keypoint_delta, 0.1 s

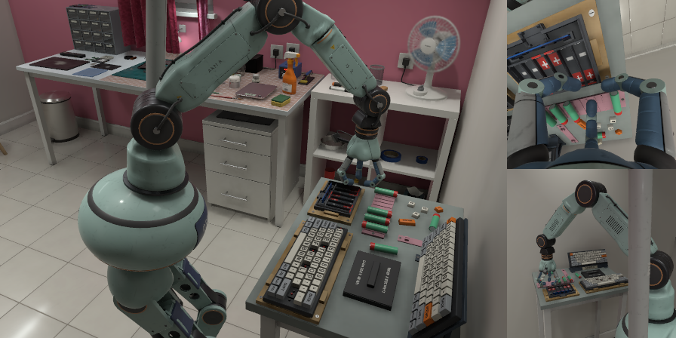R 302 628 1022, -1 100 -1, 95 1 31, 33, tips 0 -25 133, 21 12 132, -21 12 132. Base. Camera 675, 0 50 87, 100 0 0

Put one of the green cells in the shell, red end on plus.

R528501500512500489488500515t500500500i500500500m500501500
